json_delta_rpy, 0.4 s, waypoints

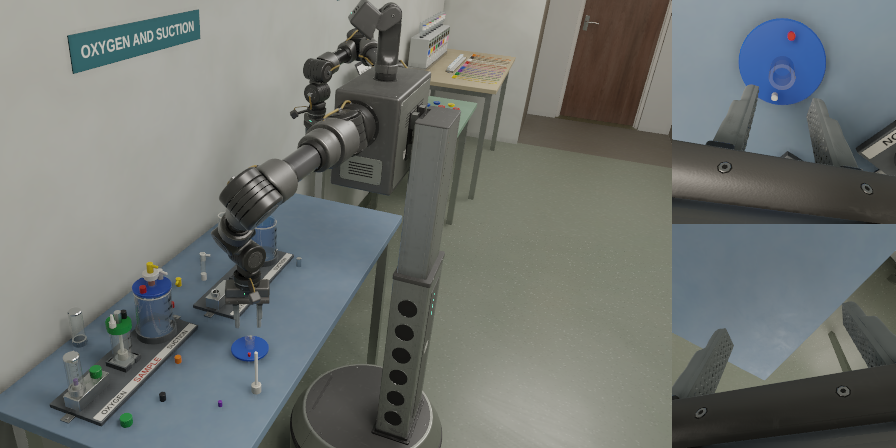R 388 -339 283, 0 0 -100, 78 -63 0, 98. L 225 482 91, 0 0 -100, 89 46 0, 44. Base. Camera -401 1607 1052, 30 -84 -46, -93 -36 6

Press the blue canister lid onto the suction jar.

{"right": {"position": {"x": 0.8, "y": -0.3, "z": -0.5}}, "left": {"position": {"x": -6.3, "y": 4.5, "z": -20.1}, "rotation": {"roll": 0.0, "pitch": 0.0, "yaw": -1.5}}, "base": {"forward": 0.1, "left": 0.0, "turn_left": 0.0}}
